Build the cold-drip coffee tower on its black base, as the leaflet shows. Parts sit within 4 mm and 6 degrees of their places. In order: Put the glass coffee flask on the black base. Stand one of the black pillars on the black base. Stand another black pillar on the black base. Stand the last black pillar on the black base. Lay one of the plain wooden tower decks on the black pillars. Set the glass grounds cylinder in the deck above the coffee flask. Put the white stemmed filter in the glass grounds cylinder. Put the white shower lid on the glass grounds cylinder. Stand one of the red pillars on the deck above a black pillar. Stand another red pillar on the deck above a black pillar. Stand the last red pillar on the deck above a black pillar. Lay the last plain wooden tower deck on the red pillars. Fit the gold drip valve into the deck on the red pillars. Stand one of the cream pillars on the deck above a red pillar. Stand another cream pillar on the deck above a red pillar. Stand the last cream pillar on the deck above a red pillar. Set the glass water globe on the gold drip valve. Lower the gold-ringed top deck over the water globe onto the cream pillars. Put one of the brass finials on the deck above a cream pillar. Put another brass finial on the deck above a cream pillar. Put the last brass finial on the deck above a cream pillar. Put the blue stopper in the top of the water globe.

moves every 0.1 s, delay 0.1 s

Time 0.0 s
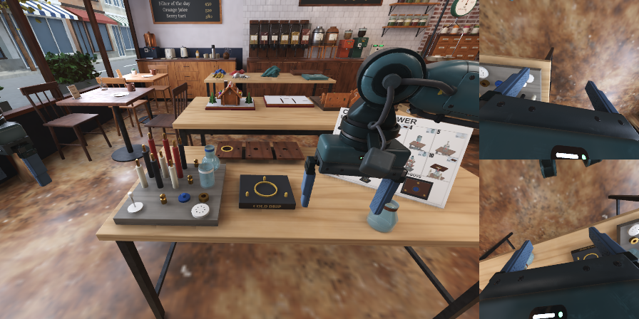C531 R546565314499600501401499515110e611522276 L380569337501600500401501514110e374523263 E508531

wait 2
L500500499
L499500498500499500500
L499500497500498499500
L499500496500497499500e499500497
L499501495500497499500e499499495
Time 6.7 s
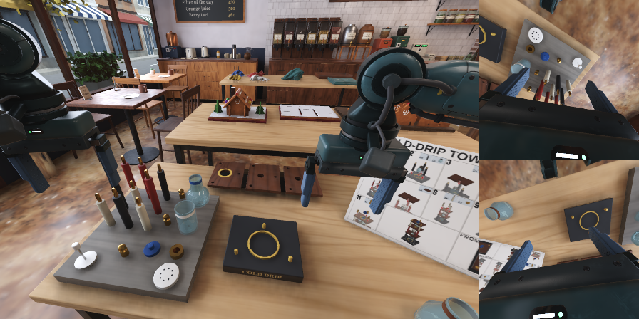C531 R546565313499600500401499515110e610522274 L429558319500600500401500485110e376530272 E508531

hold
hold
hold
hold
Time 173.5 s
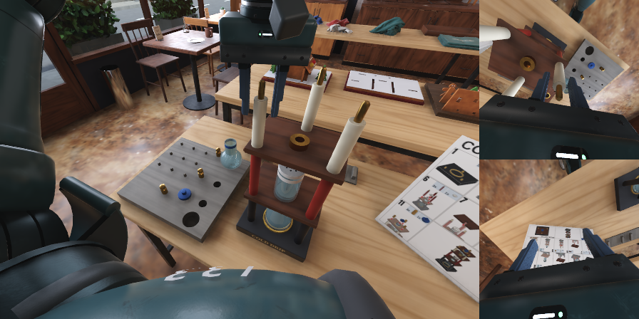C545 R614546258499600501423499564088e629526192 L510544320500600500401500514036e436502325 E527545

L500490500
L500482500
L500475500
L500472501
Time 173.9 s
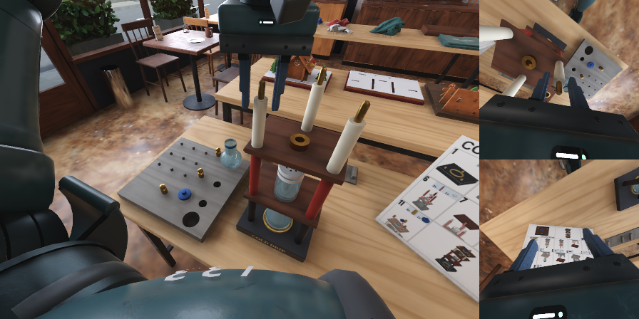C545 R614546258499600501423499564088e629526192 L510540320500600500401500514036e436501324 E527545

L499470502
L497476508500500500524
L495493518
L492512528
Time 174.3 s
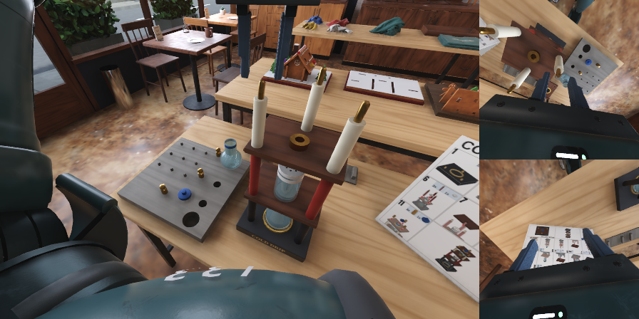C545 R614546258499600501423499564088e629526192 L509529321501600500401501514038e438498323 E527545

L490527535e489516507
L489535537e488518508
L489539535e489520508
L490541533
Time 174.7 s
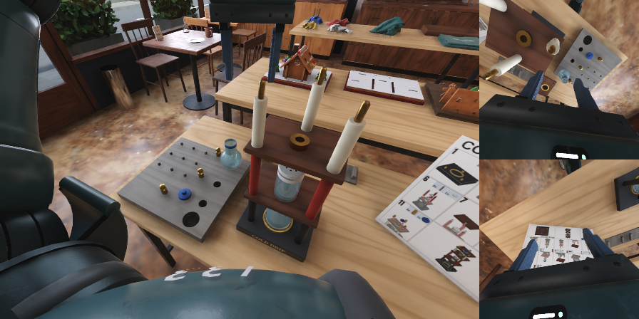C545 R614546258499600501423499564088e629526192 L505538335501600500401501514060e434504325 E527545

L491542532
L491542532
L491543531
L491543529
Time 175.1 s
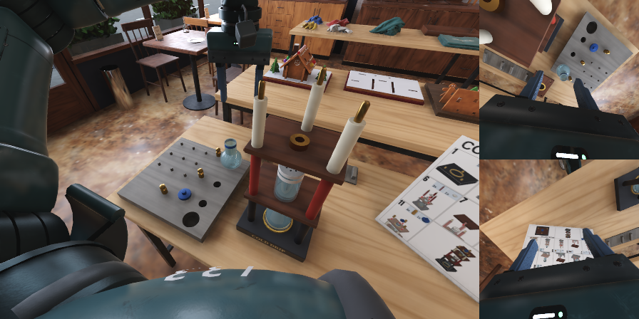C545 R614546258499600501423499564088e629526192 L501556349501600500401501514060e430514329 E527545

L491544528e498517505
L492544528e500517505
L493545527e502517505
L493547525
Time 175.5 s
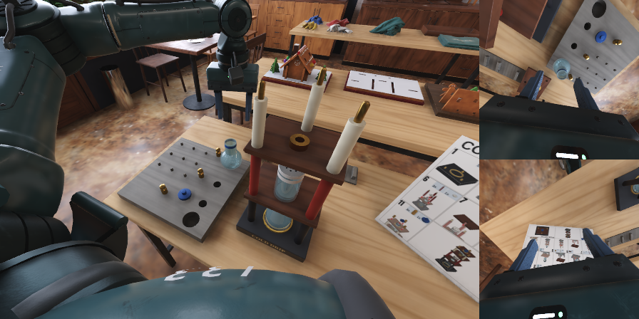C545 R614546258499600501423499564088e629526192 L498575362501600500401501514060e429522331 E527545

L494546523500501500500
L494543520
L496535514
L497524509
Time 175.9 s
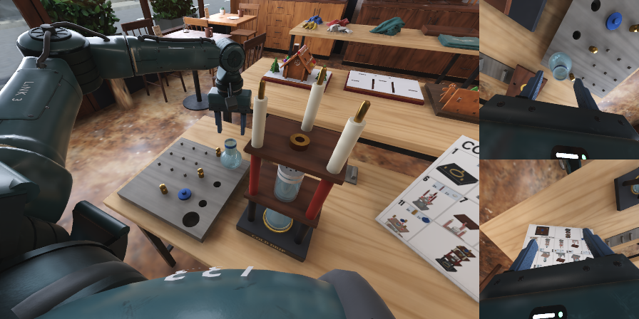C545 R614546258499600501423499564088e629526192 L495594372500600499401500514060e431530333 E527545

hold
L499502501
hold
L500500500
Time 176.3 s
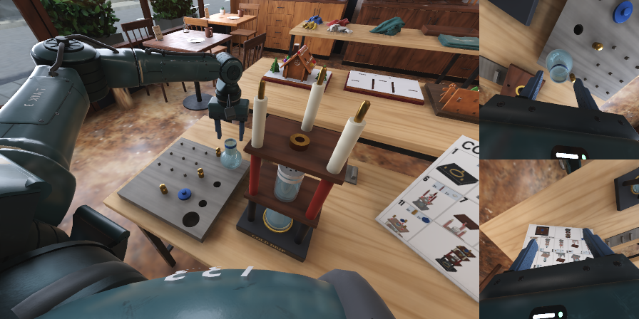C545 R614546258499600501423499564088e629526192 L494600374500600500401500514060e432533334 E527545

hold
hold
L500506500
L500514501
L500520501e503504501
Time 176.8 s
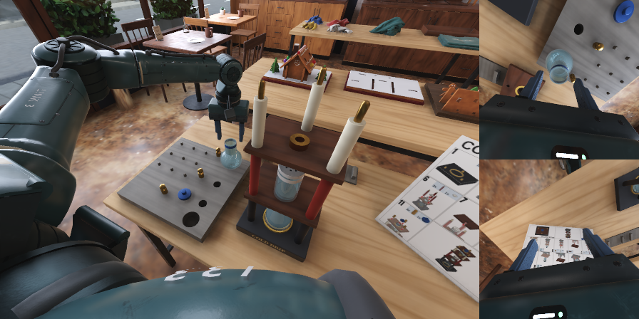C545 R614546258499600501423499564088e629526192 L494602374500600500401500514060e432534334 E527545

L500521500
L500518499
L500513500
L500506500
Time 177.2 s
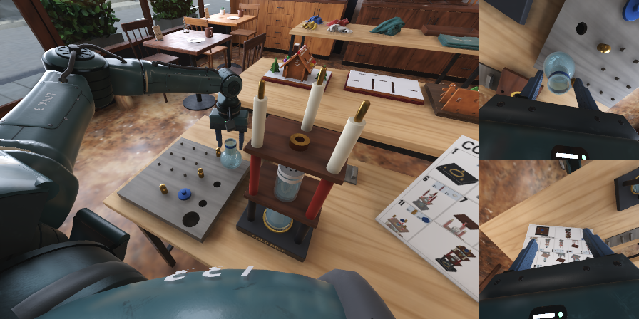C545 R614546258499600501423499564088e629526192 L494610374500600500401500514060e433536335 E527545

L500502500
hold
L500500500500500500475
hold
hold
